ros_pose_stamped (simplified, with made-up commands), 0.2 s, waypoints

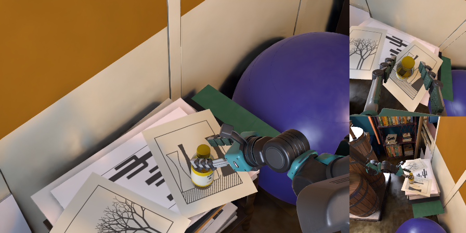R 96 671 764, -25 71 -66, 94 33 0, 62. Camera -405 69 1937, 34 50 -80, 81 -58 -2
pose: {position: {x: 0.0962, y: 0.6713, z: 0.7638}, orientation: {x: -0.528, y: -0.742, z: -0.238, w: 0.336}}
gripper: {position: 0.0621}

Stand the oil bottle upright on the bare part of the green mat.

pose: {position: {x: 0.0954, y: 0.6723, z: 0.7667}, orientation: {x: -0.528, y: -0.742, z: -0.238, w: 0.336}}
gripper: {position: 0.0221}
